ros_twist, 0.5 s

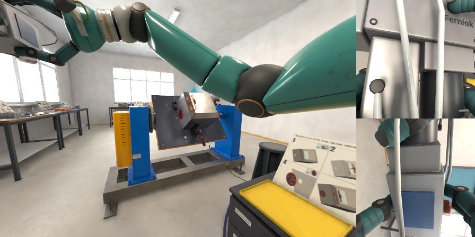R 532 172 1213, 7 97 -22, -3 22 97, 61, tips 0 -30 146, 12 39 149, -12 56 146. L 448 196 1188, 53 -22 -82, 10 -94 32, 71, tips 0 51 144, 12 -39 146, -12 -36 145. Base. Head -20 8. Camera 196 -31 1084, 93 -34 -14, -34 -94 0

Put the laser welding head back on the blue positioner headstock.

right_twist: {linear: {x: 0.000, y: 0.000, z: 0.000}, angular: {x: 0.00, y: 0.00, z: 0.00}}
right_gripper: {position: 0.046}
right_thumb: {thumb_x: 0.000, thumb_y: 0.000, thumb_z: 0.000}
right_index: {index_x: 0.000, index_y: 0.000, index_z: 0.000}
right_middle: {middle_x: 0.000, middle_y: 0.000, middle_z: 0.000}
left_twist: {linear: {x: 0.000, y: 0.000, z: 0.000}, angular: {x: 0.00, y: 0.00, z: 0.00}}
left_gripper: {position: 0.056}
left_thumb: {thumb_x: 0.000, thumb_y: 0.000, thumb_z: 0.000}
left_index: {index_x: 0.000, index_y: 0.000, index_z: 0.000}
left_middle: {middle_x: 0.000, middle_y: 0.000, middle_z: 0.000}
cmd_vel: {linear: {x: 0.063, y: -0.015}, angular: {z: 0.003}}
head: {pan: 0.00, tilt: 0.00}
